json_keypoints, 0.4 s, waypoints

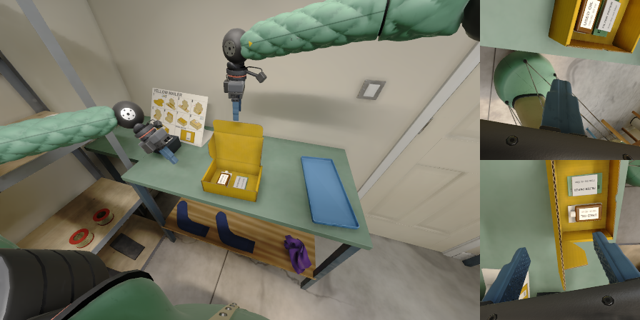R 694 213 1176, -1 0 -100, -98 -19 0, 72. L 507 412 1035, 3 -54 -84, 6 -84 54, 0. Base. Head 17 41. Camera 139 31 1451, 71 22 -67, 29 -96 0
{"right": {"points": [695.1, 212.5, 1295.9, 739.9, 221.9, 1175.7, 649.1, 203.9, 1176.1]}, "left": {"points": [502.8, 476.4, 1136.1, 507.5, 403.7, 1040.2, 506.4, 420.6, 1029.5]}, "base": [0.0, 0.0, 0.000], "head": [0.299, 0.721]}

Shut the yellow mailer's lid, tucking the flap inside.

{"right": {"points": [731.6, 214.5, 1289.1, 777.3, 217.6, 1168.9, 685.0, 212.1, 1169.2]}, "left": {"points": [503.4, 477.0, 1135.6, 508.1, 404.0, 1039.8, 507.0, 421.2, 1028.9]}, "base": [0.0, -0.1, 0.000]}
